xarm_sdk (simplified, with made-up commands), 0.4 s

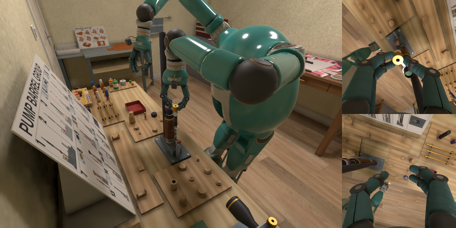R 498 -94 334, 22 15 -96, 57 -82 0, 45, tips 0 -32 145, 12 30 147, -12 30 147. L 389 140 265, 1 -1 -100, 94 -35 1, 16, tips 0 16 145, 12 -17 146, -12 -15 146. Base. Camera 542 733 617, -19 -82 -54, -97 23 -1
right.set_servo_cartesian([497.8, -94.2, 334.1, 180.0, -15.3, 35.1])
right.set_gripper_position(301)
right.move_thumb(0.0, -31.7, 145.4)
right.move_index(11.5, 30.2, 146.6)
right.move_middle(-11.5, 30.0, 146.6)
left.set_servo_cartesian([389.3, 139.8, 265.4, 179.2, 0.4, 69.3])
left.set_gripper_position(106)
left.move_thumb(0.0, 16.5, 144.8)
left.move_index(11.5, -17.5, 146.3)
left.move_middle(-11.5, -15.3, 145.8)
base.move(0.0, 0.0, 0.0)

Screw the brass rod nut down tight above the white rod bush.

right.set_servo_cartesian([498.1, -93.8, 333.8, 180.0, -15.3, 35.1])
right.set_gripper_position(303)
right.move_thumb(0.0, -32.0, 145.4)
right.move_index(11.5, 30.7, 146.8)
right.move_middle(-11.5, 30.6, 146.7)
left.set_servo_cartesian([389.3, 140.0, 265.8, 179.2, -0.7, 18.1])
left.set_gripper_position(6)
left.move_thumb(0.0, 4.0, 139.8)
left.move_index(11.5, -5.5, 142.3)
left.move_middle(-11.5, -6.4, 142.8)
base.move(0.3, 0.1, 0.0)
